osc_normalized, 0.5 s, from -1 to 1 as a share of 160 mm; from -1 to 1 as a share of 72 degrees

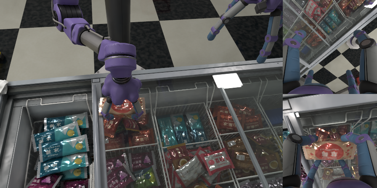R 588 -396 845, 0 0 -100, 99 14 0, 108, tips 0 -65 179, 63 -2 179, -2 63 179, -63 2 179. L 737 -22 1122, 0 0 -100, -47 -88 0, 195, tips 0 110 179, 110 0 179, 0 -110 179, -110 0 179. Camera 903 -608 1521, -39 38 -84, 63 77 6

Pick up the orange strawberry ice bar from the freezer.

[0.001, -0.001, 0.242, 0.000, 0.000, 0.000, 0.05, 0.000, 0.006, -0.004, 0.000, 0.000, 0.000, 0.000, 0.000, 0.000, 0.000, 0.000, 0.000, 0.000, 0.000, 0.000, 0.000, 0.000, 0.000, -1.00, 0.000, 0.000, 0.000, 0.000, 0.000, 0.000, 0.000, 0.000, 0.000, 0.000, 0.000, 0.000]
